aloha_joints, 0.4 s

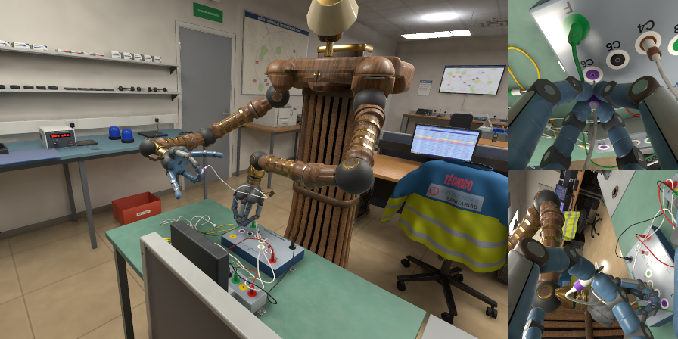R joints 53 56 -78 82 133 -82 124, 667 -117 335, -24 95 -19, -40 -28 -87, 4, tips 0 -11 162, 123 0 175, 0 12 162, -116 0 177. L joints 25 66 -110 119 46 -83 35, 496 -60 92, 22 -9 -97, -40 90 -17, 5, tips 0 15 178, 13 0 178, 1 -10 178, -12 0 177. Torso joints 398. Base. Camera 1219 665 661, -70 -65 -30, -69 72 5
[0.442, 1.147, -1.917, 2.075, 0.800, -1.446, 0.613, 0.03, 0.000, 0.015, 0.178, 0.013, 0.000, 0.178, 0.001, -0.010, 0.178, -0.012, 0.000, 0.177, 0.929, 0.984, -1.360, 1.437, 2.318, -1.430, 2.167, 0.02, 0.000, -0.011, 0.162, 0.123, 0.000, 0.175, 0.000, 0.012, 0.162, -0.116, 0.000, 0.177, 0.398, 0.000, 0.000, 0.000]

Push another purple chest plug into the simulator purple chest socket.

[0.441, 1.140, -1.912, 2.055, 0.827, -1.435, 0.595, 0.00, 0.000, -0.009, 0.162, -0.020, 0.000, 0.153, 0.000, 0.023, 0.153, 0.020, 0.000, 0.153, 0.929, 0.984, -1.360, 1.437, 2.318, -1.430, 2.167, 0.00, 0.000, 0.003, 0.150, 0.129, 0.000, 0.171, -0.002, -0.010, 0.144, -0.116, 0.000, 0.177, 0.398, 0.000, 0.000, 0.000]
